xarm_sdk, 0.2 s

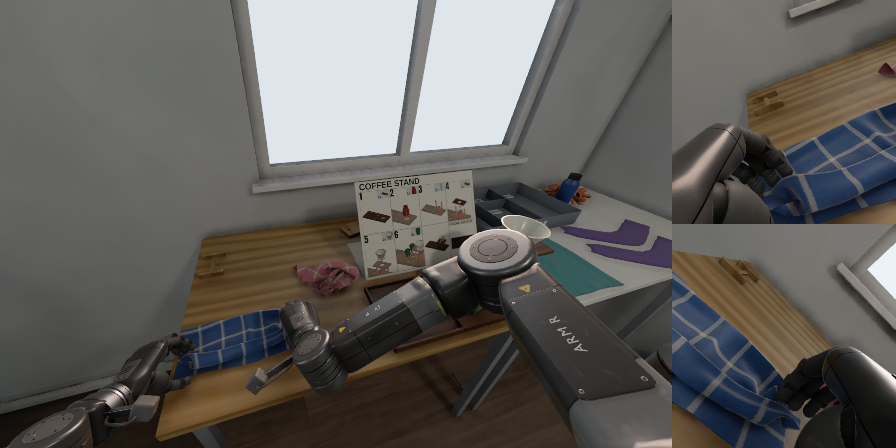R 492 32 808, 35 5 -94, 89 31 35, 46, tips 15 16 124, 21 77 125, 4 77 125, -13 78 122, -28 80 109. L 447 257 808, 37 -32 -87, -93 -14 -35, 46, tips 15 -16 125, 21 -77 125, 4 -77 126, -13 -78 122, -28 -80 109. Base. Camera 125 -11 1353, 82 -13 -55, -14 -99 1
right.set_servo_cartesian([492.0, 32.2, 807.8, 159.6, 3.7, 107.8])
right.set_gripper_position(408)
right.move_thumb(14.9, 16.0, 124.4)
right.move_index(20.8, 77.1, 124.9)
right.move_middle(3.9, 77.2, 124.9)
right.move_ring(-12.6, 78.0, 121.6)
right.move_little(-27.6, 79.7, 109.2)
left.set_servo_cartesian([447.1, 256.9, 807.6, -158.2, -20.5, -89.4])
left.set_gripper_position(411)
left.move_thumb(15.0, -15.7, 124.5)
left.move_index(21.1, -77.3, 125.4)
left.move_middle(3.9, -77.1, 125.6)
left.move_ring(-12.9, -78.3, 121.7)
left.move_little(-28.0, -79.8, 109.3)
base.move(0.0, 0.0, 0.0)

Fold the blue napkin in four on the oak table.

right.set_servo_cartesian([474.1, 29.8, 816.6, 159.9, 4.2, 109.8])
right.move_thumb(15.2, 15.3, 124.6)
right.move_index(20.7, 77.1, 124.9)
right.move_ring(-12.3, 78.3, 121.2)
right.move_little(-27.6, 79.8, 109.1)
left.set_servo_cartesian([429.0, 254.5, 815.2, -158.7, -20.0, -89.7])
left.move_thumb(15.2, -15.8, 124.6)
left.move_middle(3.9, -77.2, 125.6)
left.move_ring(-12.7, -77.5, 122.3)
left.move_little(-28.0, -80.0, 109.3)
